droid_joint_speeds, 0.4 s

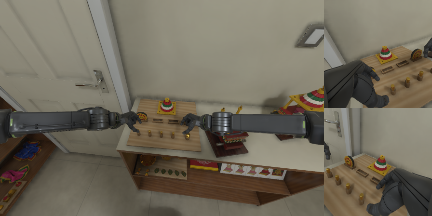R joints 89 52 -116 114 -143 28 -81, 505 -99 99, -6 50 -86, 99 11 -1, 24, tips 13 14 105, 12 64 106, 6 36 62, -9 34 55, -18 33 50. L joints 91 54 -117 115 42 -28 95, 504 109 113, -6 -50 -87, -99 11 1, 23, tips 12 -15 105, 12 -65 106, 5 -36 62, -9 -34 55, -18 -33 50. Torso joints 751. Base. Head 0 45. Camera 136 0 604, 70 0 -71, 0 -100 0

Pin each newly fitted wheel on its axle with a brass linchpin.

[-0.13, -0.06, 0.06, -0.07, -0.13, 0.02, 0.07, 0.82, 0.000, 0.004, -0.001, 0.001, -0.011, -0.002, -0.002, 0.000, 0.000, 0.003, 0.000, 0.000, -0.001, -0.003, -0.001, -0.22, -0.14, 0.07, -0.20, -0.18, 0.06, 0.10, 0.82, 0.001, -0.005, -0.002, 0.002, 0.009, -0.002, 0.000, 0.000, 0.000, 0.000, 0.000, 0.000, 0.000, 0.000, 0.000, 0.006, 0.000, 0.000, 0.000, 0.00, 0.00]
